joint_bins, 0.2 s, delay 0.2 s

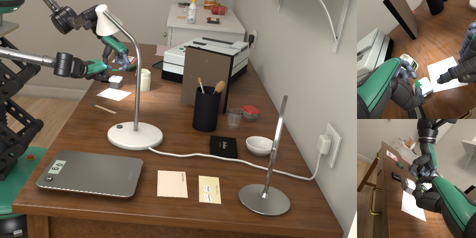R joints 12 63 -25 100 130 -41 -85, 467 -217 47, 24 45 -86, 40 77 51, 0, tips 33 78 95, 29 110 121, 5 40 64, -10 37 59, -22 38 55. L joints 47 2 -56 90 8 -83 51, 514 -110 66, -2 -7 -100, -99 15 1, 12, tips 17 -27 107, 18 -64 108, 7 -44 66, -10 -41 59, -21 -41 53. Torso joints 227. Base. Camera 703 -1548 529, 4 91 -41, 100 0 9

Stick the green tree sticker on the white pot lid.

141 121 118 118 125 127 128 0 128 128 128 128 128 128 128 128 128 128 128 128 128 128 128 127 127 127 125 126 130 130 0 128 128 128 128 128 128 128 128 128 128 128 128 128 128 128 128 128 128 128
